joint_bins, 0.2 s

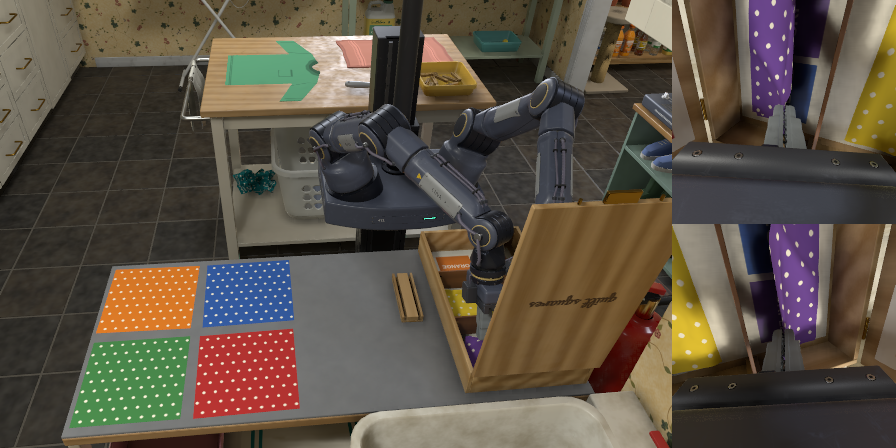R joints -25 67 4 50 -35 59 -50, 667 45 56, 33 0 -94, 94 0 33, 2. L joints -4 50 4 69 -33 48 -68, 667 169 56, 33 0 -94, -94 0 -33, 2. Torso joints 491. Base. Camera 1398 -355 946, -78 10 -62, 11 99 2

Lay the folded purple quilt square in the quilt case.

128 131 127 130 128 126 129 0 129 131 127 130 127 125 129 0 128 128 128 128
